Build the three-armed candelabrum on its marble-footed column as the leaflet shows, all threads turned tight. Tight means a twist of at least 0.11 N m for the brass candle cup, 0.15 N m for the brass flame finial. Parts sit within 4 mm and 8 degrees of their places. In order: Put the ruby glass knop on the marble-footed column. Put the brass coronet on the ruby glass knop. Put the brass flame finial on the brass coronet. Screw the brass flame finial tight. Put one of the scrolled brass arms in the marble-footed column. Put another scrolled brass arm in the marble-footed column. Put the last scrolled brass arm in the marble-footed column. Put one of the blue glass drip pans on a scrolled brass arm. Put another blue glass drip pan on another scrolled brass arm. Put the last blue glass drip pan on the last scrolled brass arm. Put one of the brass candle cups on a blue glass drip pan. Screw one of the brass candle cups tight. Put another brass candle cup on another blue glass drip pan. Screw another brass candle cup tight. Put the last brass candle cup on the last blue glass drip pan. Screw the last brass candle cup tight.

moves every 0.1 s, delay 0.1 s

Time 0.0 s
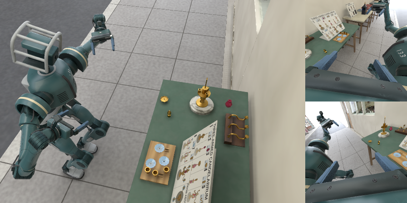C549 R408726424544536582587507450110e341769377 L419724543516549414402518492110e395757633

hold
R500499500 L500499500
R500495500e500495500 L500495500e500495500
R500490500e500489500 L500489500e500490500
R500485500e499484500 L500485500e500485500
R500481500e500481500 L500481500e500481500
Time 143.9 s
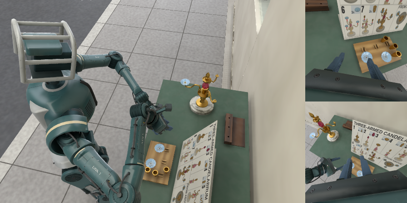C549 R513720406553581526544500410025e475691319 L505787442548576457433500426069e438729525

L488517476500507501500e505510485
L494509487
L498503496500501500500
hold
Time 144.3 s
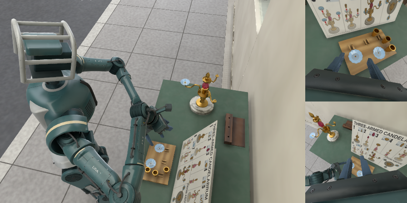C549 R513720406553581526544500410025e475692319 L501793433544577453427500432069e439732521

hold
L504509495
L508518489
L508520489
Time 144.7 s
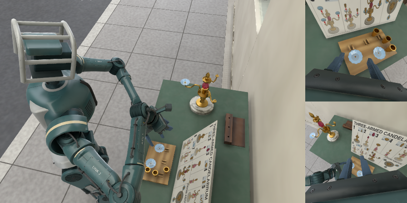C549 R513720406553581526544500410025e475692319 L502796432544577453427500432069e440734517

L505518493499501500500
L503517497
L502516498500500500500
L500510498
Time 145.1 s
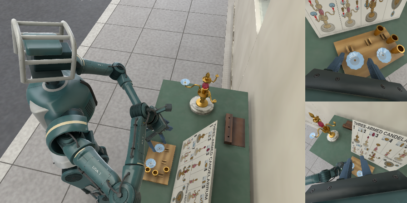C549 R513720406553581526544500410025e475692319 L504804429543576452426500433069e441737513

hold
L500500501
L500500501500500500479
hold
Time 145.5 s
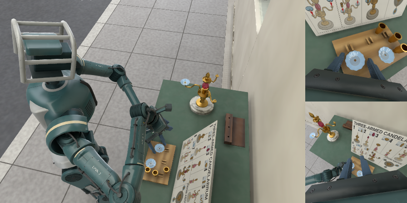C549 R513720406553581526544500410025e475692319 L504805429543576452426500433067e441737513

hold
hold
hold
hold
L501486500
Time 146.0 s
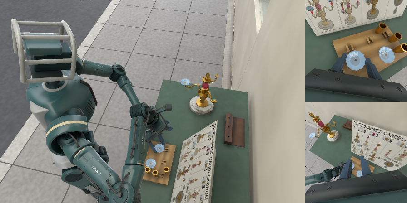C549 R513720406553581526544500410025e475692319 L504805429543576452426500433057e441738513

L501471502500499500500e505485510
L501463513500496500500e502481519
L500462525500493500500
L500465536500490500500
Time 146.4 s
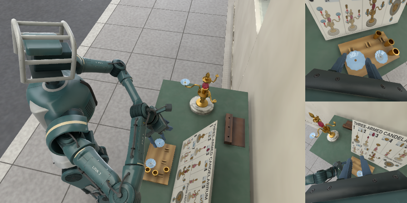C549 R513720406553581526544500410025e475692319 L504791435546576455430500428057e440731521

L500470543500488500500
L500473546500487501500
L500474546501487500500e482484529
L499474546501487500500e481482528
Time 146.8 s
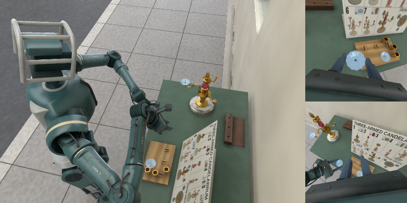C549 R513720406553581526544500410025e475692319 L504779452553577463443500418057e434727531

L499474546500487500500e480483525
L499474546500487500500e479482524
L499474546500486500500
L499473546500486501500
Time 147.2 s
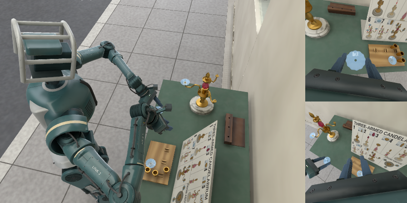C549 R513720406553581526544500410025e475691319 L502766474560576476464500407057e422717545

L499473546500487501500
L498473546500487500500
L498474546501487500500
L498473546501487500500
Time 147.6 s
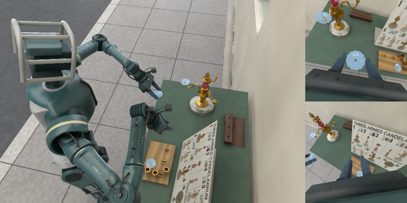C549 R513720406553581526544500410025e475691319 L501754495563577489483500401057e412710552

L498473547500487500500e479481511
L498474547500487500500
L498474546500487500500
L498473546501487500500
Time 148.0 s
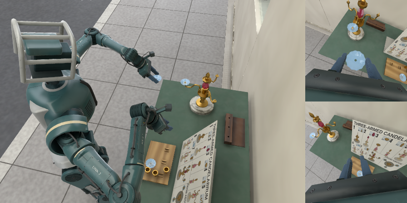C549 R513720406553581526544500410025e475691319 L500743513564577500501499400057e404705556

L498473546501486501500
L497473546500486501500
L497473547500487500500
L497474547501487500500
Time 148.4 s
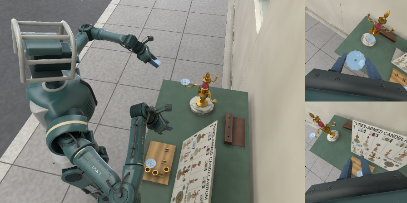C549 R513720406553581526544500410025e475691319 L498731533562577513521500402057e398700558

L497474544501487500500
L498479536500489500500e494491502
L498484527500492500500
L499492514
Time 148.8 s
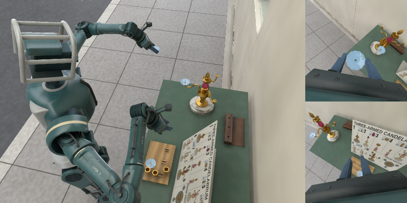C549 R513720406553581526544500410025e475692319 L496720552559577525539500408057e394695558

L500498504
hold
L500500500
hold
B502502494
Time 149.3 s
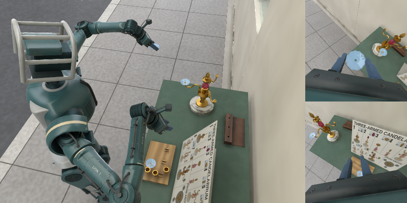C549 R513720406553581526544500410025e475692319 L496720553559577525539500408057e394695558

B505505483
B508509470
B511513459
B515516449
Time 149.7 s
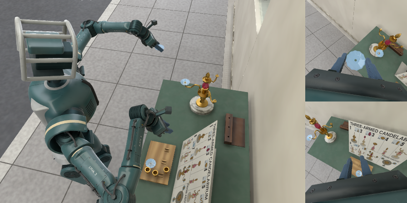C549 R513720400555581521536500407025e468692316 L509720548561577520532500405057e407695562

B518519441
B519521434
B521522429
B522522426
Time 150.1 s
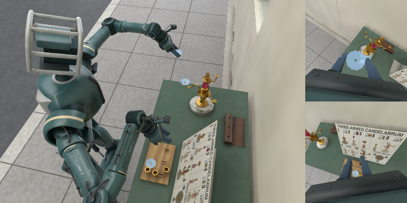C549 R512720387558581510517500401025e451692314 L536720533563577508512500401057e440695567

B522522425
B522522426
B521522428
B519520433
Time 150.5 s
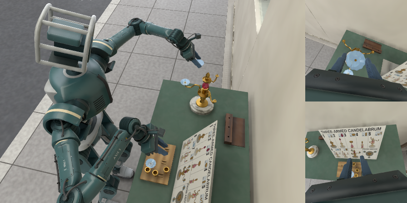C549 R508720374559581498497500400025e436692314 L561720512564577495492500400057e469695565

B517518441
B515516449
B512513459
B508509470
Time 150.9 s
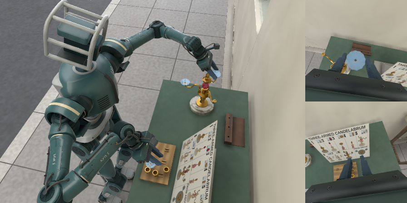C549 R502720363557581487478500402025e418692318 L580720488561577483473500404057e504695556

B505505482
hold
hold
hold
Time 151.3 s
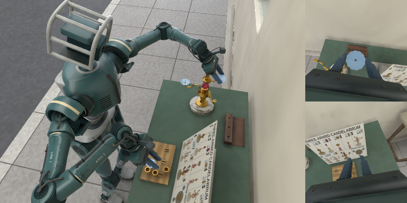C549 R501720361557581485475500403025e415692319 L583720484561577481470500404057e509695554

hold
hold
L499502500
L495512498
L490524497
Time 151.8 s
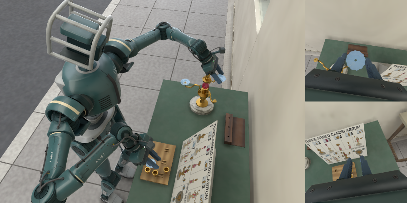C549 R501720361557581485475500403025e415692319 L583720484561577481470500404057e508695555

L486536495
L483544494
L481547493499500499500
L481544493
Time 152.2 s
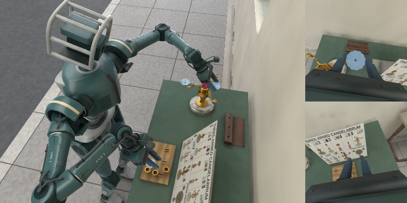C549 R501720361557581485475500403025e415692319 L577735482561577481471500404057e507699557

L482534494
L485522495
L491511497
hold
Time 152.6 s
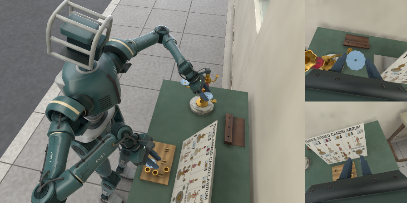C549 R501720361557581485475500403025e415692319 L570750479562576481471500404057e505704558

hold
hold
L511503502501500500500
L522507504502500501500
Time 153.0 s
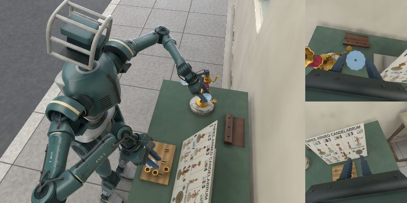C549 R500720361557581485475500403025e415692319 L571752479562576481471500404057e505704557

L527510505502500501500e507500493
L527509505502500501500
L520508504
L512508503501500500500
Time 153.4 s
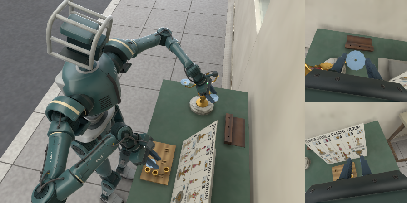C549 R501720361557581485475500403025e415692319 L582756481560578483471502404057e509705553

L505505502
hold
L500500500
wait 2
L500502500
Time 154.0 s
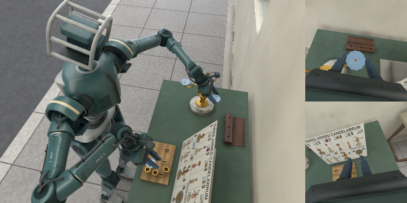C549 R501720361557581485475500403025e415692319 L583757482560578484471503404057e509705553

L501504501
L501505501
L500505501
L499505500
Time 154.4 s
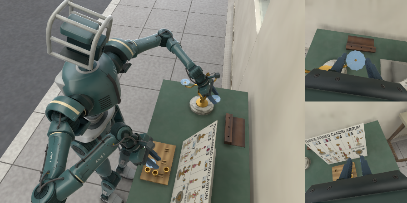C549 R501720361557581485475500403025e415692319 L583759482560578483471503404057e509706553

L500505500
L500505501
L499505501
L499503500
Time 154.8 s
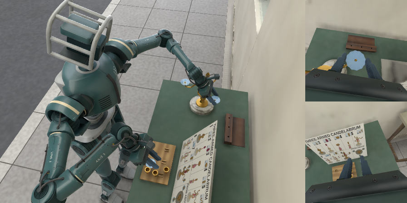C549 R501720361557581485475500403025e415692319 L583761482560578484471503404057e509707553

hold
hold
L500501500500500500517
L499498500
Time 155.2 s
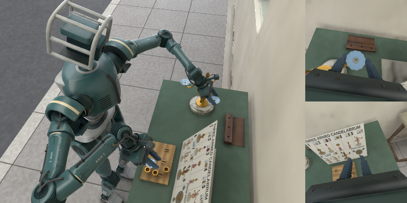C549 R501720361557581485475500403025e415692319 L583761482561578483471503404059e509707553

L493487502
L485478502500501500500
L472486491500508500495
L463501477500515500500
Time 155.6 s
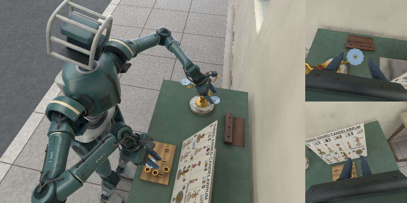C549 R500720361557581485475500403025e415692319 L576755481560578480466503406069e506705556

L460513468499519500500
L459518465499520501500e501504498
L459519464499521501500e504504495
L459519464499521500500
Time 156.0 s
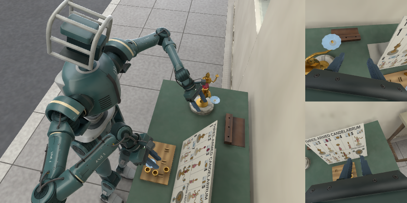C549 R501720361557581485475500403025e415691319 L560761468553578465443502418069e506706556

L458520465500521501500
L458519466500521501500
L458519465499521500500
L458519465499520500500
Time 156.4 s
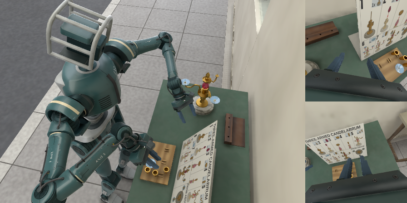C549 R501720361557581485475500403025e415692319 L542770452538578450420502440069e509710552

L458519466499520501500e511512480
L457519466499521501500e512511477
L458519467499521500500
L458519467500520500500
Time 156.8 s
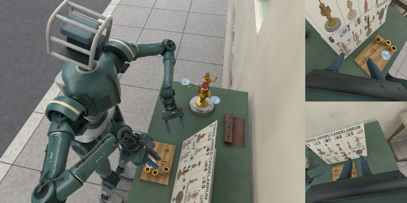C549 R501720361557581485475500403025e415692319 L522780435518577439404501472069e514719540

L457518467499520501500
L457519468499521501500e510512465
L457519468499521500500e510510462
L459518469500520500500
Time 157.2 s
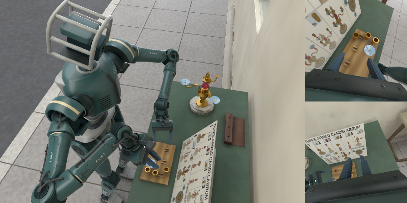C549 R501720361557581485475500403025e415692319 L503788420498577436400501504069e519725525

L466515475500516501500
L475510482499512500500
L486505490499506500500
L496502497500502500500
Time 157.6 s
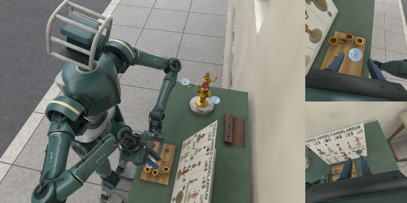C549 R501720361557581485475500403025e415692319 L493793411486577437402500522069e520727514

hold
hold
L499508492
L498517484500499501500
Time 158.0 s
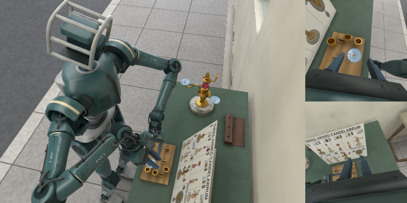C549 R501720361557581485475500403025e415692319 L492795410486577437403500522069e520729512

L498520485
L499519490e496509487
L499518494
L499516497
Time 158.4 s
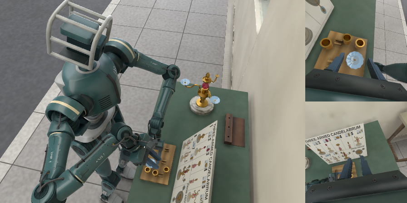C549 R501720361557581485475500403025e415692319 L492803405486576437402500522069e518733505

L499509499
L500503500
hold
L500500500500500500479
hold
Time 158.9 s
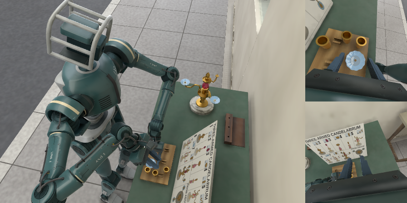C549 R501720361557581485475500403025e415692319 L492806404486576437402500522069e518735505

hold
hold
hold
hold
L500484501
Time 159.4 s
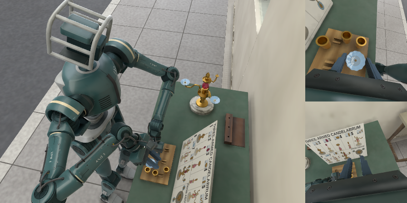C549 R501720361557581485475500403025e415692319 L492806404486576437402500522057e518735505

L502467503500499500500
L510461513501496500500e510478518
L519462524501493500500e509476530
L525466532500490500500e504478541
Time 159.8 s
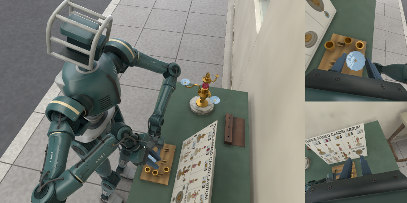C549 R501720361557581485475500403025e415692319 L494792408489577437402500517057e521727514

L528470537500489500500e499479546
L529472539500489500500e495477547
L529473539500488500500e491476546
L529473539500488500500e487476544
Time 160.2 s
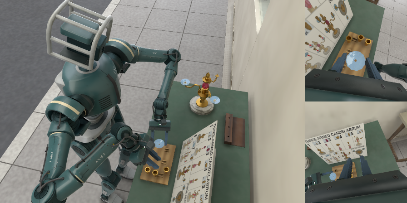C549 R501720361557581485475500403025e415692319 L505780423498577436400500503057e520719529

L529473540500488500500e483476543
L529473540500488500500e480475541
L529473540501489500500e477476538
L528472540501489500500e474477535
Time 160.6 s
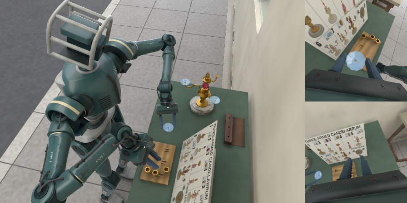C549 R501720361557581485475500403025e415692319 L518766443511576437402499482057e509706553

L528472540500488499500
L529473540500488499500
L529473540501488500500
L529473540501488500500
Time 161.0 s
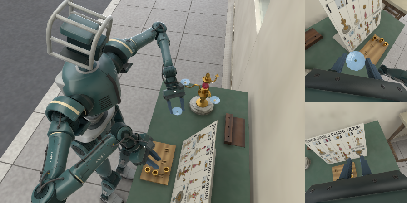C549 R501720361557581485475500403025e415692319 L529755459522576439406500467057e499700563

L529473540500488500500
L529472541500488500500
L529472541501488500500
L529472540501488500500
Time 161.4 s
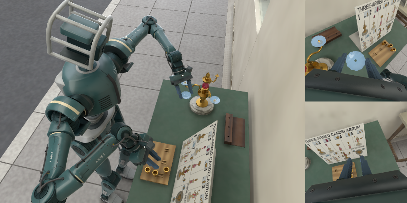C549 R501720361557581485475500403025e415692319 L541743477532576444413500450057e486695572

L529472540500488500500
L528473541500488500500
L528473541500488499500
L528472541500488499500
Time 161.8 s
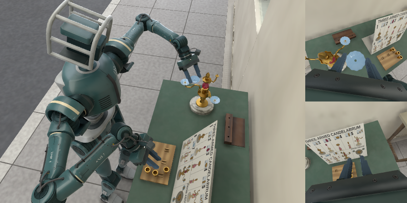C549 R501720361557581485475500403025e415692319 L553730495541577451424499435057e478694575

L528472541501488500500
L528472541501487500500
L528474541500487500500
L529480543500485500500
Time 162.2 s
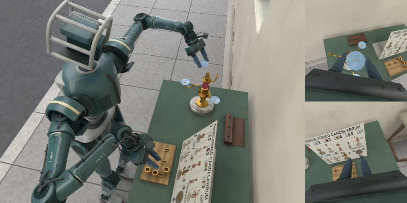C549 R501720361557581485475500403025e415692319 L566716516551577461439500421057e477693575

L529489543500483500500
L524512536501482499500
L518535528501481499500
Re500500499 L510548517500483499500e494504502
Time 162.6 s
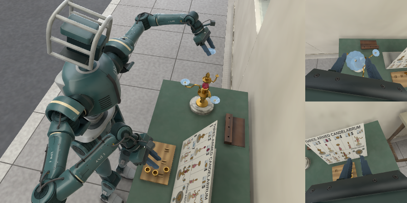C549 R501720361557581485475500403025e415692319 L576715531558577473458500409057e479693575

L503554507500486499500
L500556502500488500500
L499554502500489500500
L502543505500493500500
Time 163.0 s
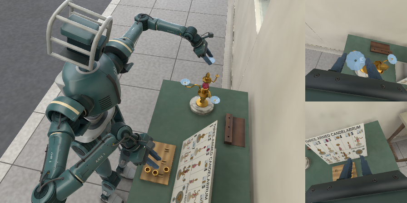C549 R501720361557581485475500403025e415692319 L579737537563577487480500402057e477694575

L504530508500496500500
L503516506
L501505502
hold
